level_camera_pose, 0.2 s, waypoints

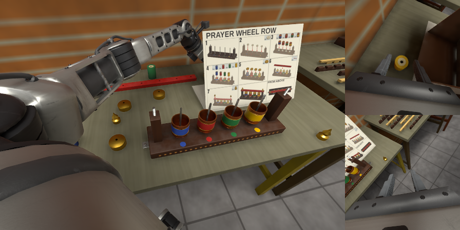R 497 153 3, 35 71 61, 87 0 -50, 43. L 168 331 650, 65 71 27, 39 0 -92, 58. Base. Head 38 47. Camera 1170, 0 73 69, 100 0 0
R624538251535571561587500450043 L542583413565571527539500408058 B500500500 E500500

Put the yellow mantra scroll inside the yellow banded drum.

L542585413565571527539500408058
